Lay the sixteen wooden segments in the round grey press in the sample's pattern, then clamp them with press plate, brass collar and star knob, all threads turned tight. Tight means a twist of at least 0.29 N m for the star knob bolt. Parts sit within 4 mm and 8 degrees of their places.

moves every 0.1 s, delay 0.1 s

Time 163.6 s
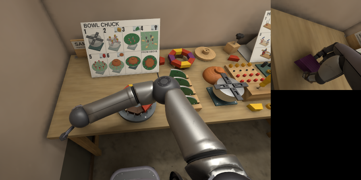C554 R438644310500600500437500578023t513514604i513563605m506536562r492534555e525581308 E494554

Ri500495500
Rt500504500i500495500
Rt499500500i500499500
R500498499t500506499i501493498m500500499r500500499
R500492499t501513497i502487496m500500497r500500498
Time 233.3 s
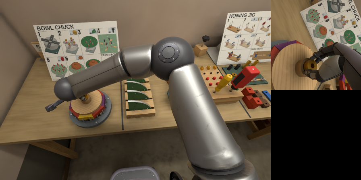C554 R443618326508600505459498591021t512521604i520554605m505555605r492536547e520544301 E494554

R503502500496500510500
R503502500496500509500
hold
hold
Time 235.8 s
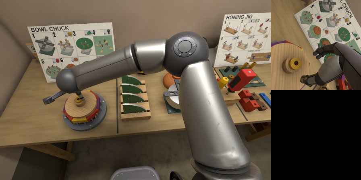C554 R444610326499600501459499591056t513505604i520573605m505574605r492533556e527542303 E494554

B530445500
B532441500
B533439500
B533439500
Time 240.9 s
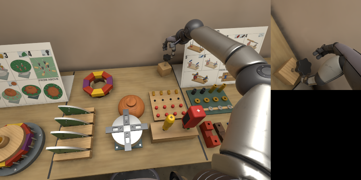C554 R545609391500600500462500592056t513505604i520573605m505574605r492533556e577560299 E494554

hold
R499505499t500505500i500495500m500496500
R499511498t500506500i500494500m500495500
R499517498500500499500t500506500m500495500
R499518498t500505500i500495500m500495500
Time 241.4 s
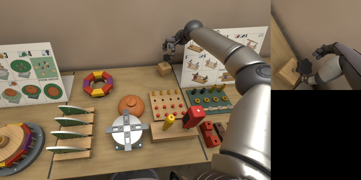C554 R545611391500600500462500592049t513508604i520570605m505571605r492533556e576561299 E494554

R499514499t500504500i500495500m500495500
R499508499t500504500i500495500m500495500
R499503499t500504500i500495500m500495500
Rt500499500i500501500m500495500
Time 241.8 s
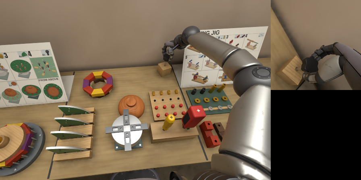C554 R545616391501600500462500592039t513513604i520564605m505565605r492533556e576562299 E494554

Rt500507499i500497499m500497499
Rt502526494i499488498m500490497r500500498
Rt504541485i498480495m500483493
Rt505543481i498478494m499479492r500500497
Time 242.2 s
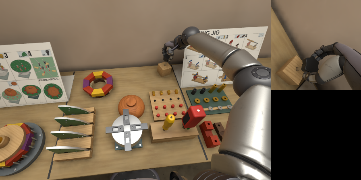C554 R545617391501600500462500592036t513514604i520563605m505563605r492533555e576562299 E494554

Rt505543480i497476492m499477491
R499494499t505543480r500500498
R499486499r500500498
R499475499i498475492r500500498
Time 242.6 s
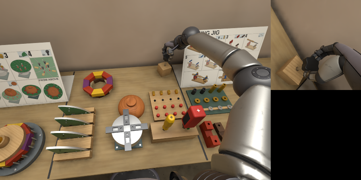C554 R545616391501600500462500592034t513516604i519563605m505563605r492534552e576562299 E494554

R499466499
R499461499r500500498e499488498
R499459498e499489498
R498461492
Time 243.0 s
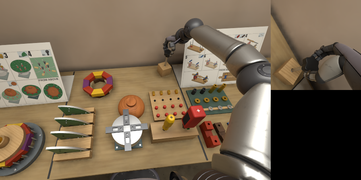C554 R545607391500600500462500592034t513516604i520562605m505562605r492534550e576558299 E494554

R495464481r500501498
R491468466
R487470452
R485472443
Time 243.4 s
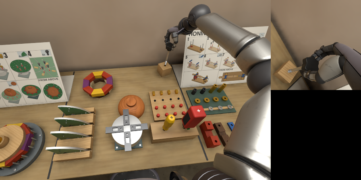C555 R544595386501600500462500592034t513516604i520562605m505562605r492534548e580553295 E494554

R484474438r500501499e531489465
R483477436e529495466
R483479436e526499468
R482481436
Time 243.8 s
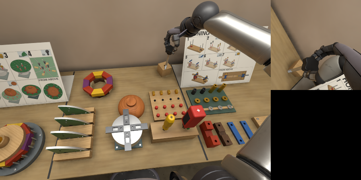C554 R539586366501600501462500593034t513516604i520562605m505562605r492535547e590549283 E494554

R482483435
R483486439
R486490447
R489496459
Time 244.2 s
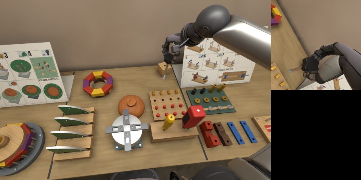C554 R533580345501600501462500593034t513516604i520562605m505562605r492535547e597549274 E494554

R492501471
R494503483
R496502492
R498501497
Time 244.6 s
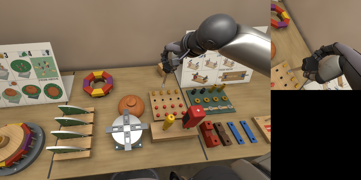C554 R531580333501600500462500592034t513516604i520562605m505562605r492535547e600550269 E494554

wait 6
R499500500
hold
hold
B500502503
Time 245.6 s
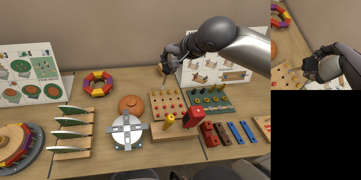C554 R530580333501600500462500592034t513516604i520562605m505562605r492535547e600550269 E494554

B499508510
B498516522
B496526534
B495534545
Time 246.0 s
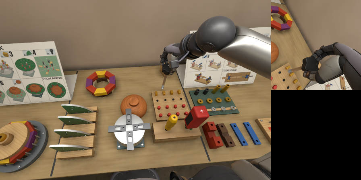C554 R530581333500600500462500592034t513516604i520562605m505562605r492535547e599550269 E494554

B494541555
B492547564
Rt504543479i498476492r499501500 B491553571
B490557577
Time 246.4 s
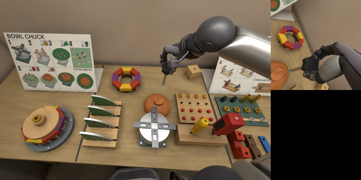C555 R530581332501600500462500592034t513516604i520562605m505562605r492535547e600550269 E494554

B489559581
B488560583
B489561582
B489559580
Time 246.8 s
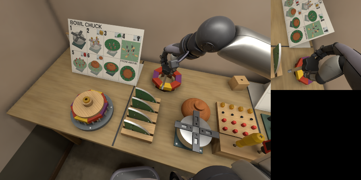C555 R530581332501600500462501592034t512516604i521562605m505563605r491536547e600550269 E494554

B490557577
B491552572
B492547564
B493541556
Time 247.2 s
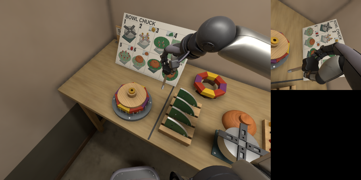C554 R531581333501600500462501592034t512516604i521562605m505563605r491536547e601550269 E494554

B495534546
B496526535
B498517523
B499508511
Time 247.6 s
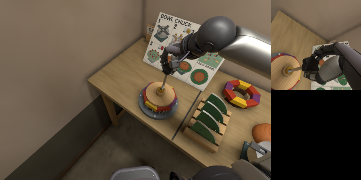C554 R531580333501600500462501593034t512516604i521562605m505563605r491536547e601550269 E494554

hold
hold
hold
Rt507543480
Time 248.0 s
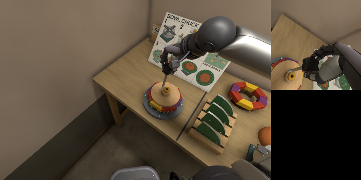C554 R530581333501600500462500592034t512516604i521562605m505563605r491536547e600550269 E494554

hold
hold
hold
R506502504500502500500
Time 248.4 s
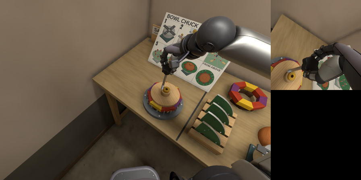C554 R530581333501600500462500592034t513516604i521562605m505562605r491536547e600550269 E494554

R512505508500503500500
R517510512500504500500
R517512512500504500500
R512509508
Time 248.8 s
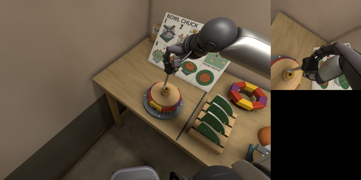C554 R534582335500600500464500593034t513516604i521562605m505562605r491536547e601552268 E494554

hold
hold
hold
R499501499
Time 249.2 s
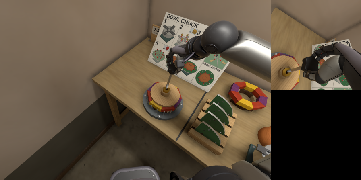C554 R537585337500600500467500594034t513516604i521562605m505562605r491536547e602553268 E494554

R499502499499500500500
R499504499
R498505499
R498506500
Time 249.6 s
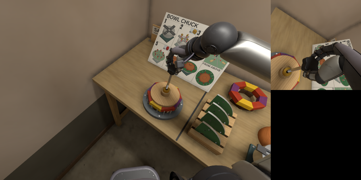C554 R537585337500600499467501594034t513516604i521562605m505562605r491536547e602553268 E494554

R499507500
R499505499
hold
hold
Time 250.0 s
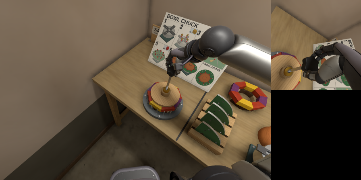C554 R537588337500600499467501594034t513516604i521562605m505562605r491536547e602554268 E494554

R499499500
R499499500
hold
R499502500
R499506500500500499500
R499510500
